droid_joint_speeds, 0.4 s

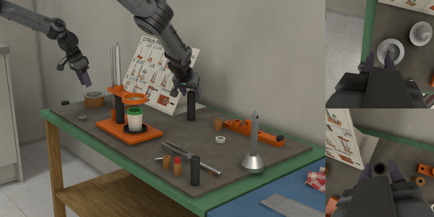R joints 49 11 -88 44 -12 -13 71, 654 -34 899, 58 34 -74, 50 -87 0, 52. L joints -2 50 -24 86 -37 -33 70, 423 429 879, 34 1 -94, 0 -100 -1, 32. Torso joints 643. Base. Camera -523 -1416 1467, 56 76 -33, 80 -60 -1

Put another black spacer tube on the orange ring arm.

[0.00, 0.00, 0.00, 0.00, 0.00, 0.00, 0.00, 0.88, 0.00, 0.00, 0.00, 0.00, 0.00, 0.00, 0.00, 0.65, 0.000, 0.000, 0.000, 0.000]
